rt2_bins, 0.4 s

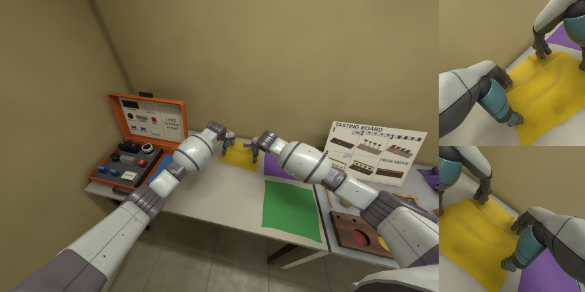R 734 -280 836, 0 0 -100, 97 -23 1, 85, tips 22 7 153, 30 115 155, 6 110 155. L 802 -121 837, 0 0 -100, -84 54 0, 89, tips 22 -4 154, 30 -115 154, 6 -112 155. Base. Head -5 45. Camera 143 -7 1524, 70 -6 -71, -9 -100 0

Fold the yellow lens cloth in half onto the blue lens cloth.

0 129 127 128 128 128 128 136 128 137 128 128 118 128 128 117 128 130 128 129 128 128 126 128 128 119 128 128 140 128 128 139 128 128 128 128 128 128
